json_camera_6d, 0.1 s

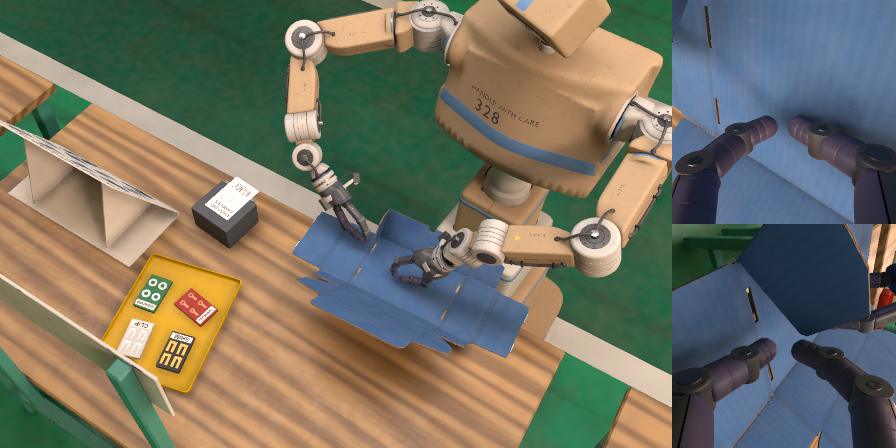R 64 30 1742, 56 82 11, 39 -15 -91, 10, tips 0 -13 146, 0 13 147. L 154 124 1711, -55 31 78, 76 58 30, 6, tips 0 11 144, 0 -12 147. Base. Camera 2333, 0 -58 -81
{"right": {"position": [0.064, 0.030, 1.742], "rotation": [0.728, -0.556, 0.400, 0.388, -0.147, -0.910], "gripper": 0.010, "thumb": [0.000, -0.013, 0.146], "index": [0.000, 0.013, 0.147]}, "left": {"position": [0.154, 0.124, 1.711], "rotation": [0.358, -0.755, 0.549, 0.758, 0.578, 0.302], "gripper": 0.006, "thumb": [0.000, 0.011, 0.144], "index": [0.000, -0.012, 0.147]}, "base": [0.000, 0.000, 0.000]}

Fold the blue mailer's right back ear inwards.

{"right": {"position": [0.017, 0.020, 1.735], "rotation": [0.748, -0.538, 0.388, 0.371, -0.145, -0.917], "gripper": 0.010, "thumb": [0.000, -0.014, 0.147], "index": [0.000, 0.013, 0.147]}, "left": {"position": [0.159, 0.129, 1.719], "rotation": [0.360, -0.758, 0.544, 0.766, 0.573, 0.291], "gripper": 0.034, "thumb": [0.000, 0.039, 0.151], "index": [0.000, -0.013, 0.147]}, "base": [0.000, 0.000, 0.000]}
